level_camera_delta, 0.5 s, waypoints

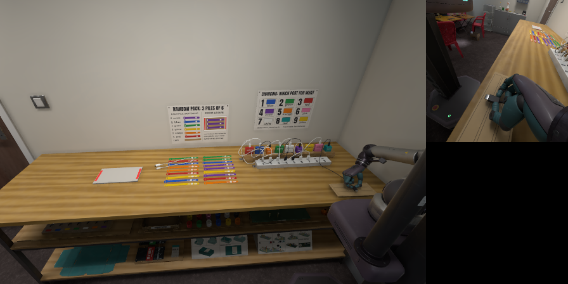R 781 798 805, 3 89 -45, -100 0 -8, 4, tips 19 32 106, 18 60 108, 7 43 67, -10 40 61, -21 40 55. Base. Camera 823, 0 52 85, 100 0 0

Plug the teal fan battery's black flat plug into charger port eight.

R470432577564499505496t500513493i503487492m500501495r500502495l500501497 B500500500
